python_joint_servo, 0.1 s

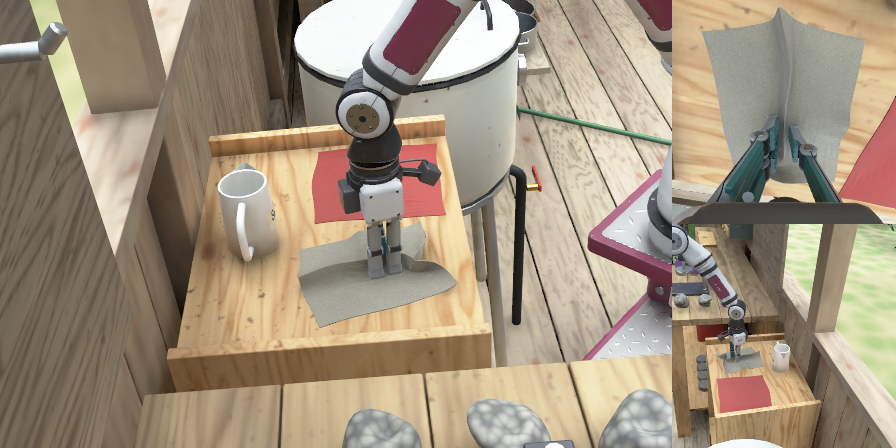R joints 31 30 -17 118 16 34 -27, 641 -313 819, 1 0 -100, -54 -84 -1, 14. Torso joints 311. Camera 1289 338 1590, -52 -60 -61, -69 71 -10
arm.servo_j([0.537, 0.517, -0.302, 2.062, 0.278, 0.597, -0.466])
arm.gripper.move(0.014)
torso.move(0.311)

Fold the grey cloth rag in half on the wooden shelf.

arm.servo_j([0.542, 0.523, -0.298, 2.067, 0.281, 0.587, -0.472])
arm.gripper.move(0.025)
